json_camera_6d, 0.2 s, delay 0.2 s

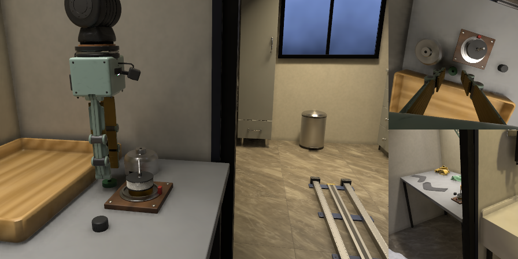R -200 77 760, 1 97 26, -5 26 -96, 54. Base. Camera 1108, -1 -96 -26
{"arm": {"position": [-0.200, 0.077, 0.760], "rotation": [0.999, -0.001, -0.048, -0.046, 0.260, -0.965], "gripper": 0.054}, "base": [0.000, 0.000, 0.000]}

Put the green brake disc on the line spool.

{"arm": {"position": [-0.199, 0.092, 0.765], "rotation": [0.999, 0.004, -0.049, -0.048, 0.261, -0.964], "gripper": 0.054}, "base": [0.000, 0.000, 0.000]}
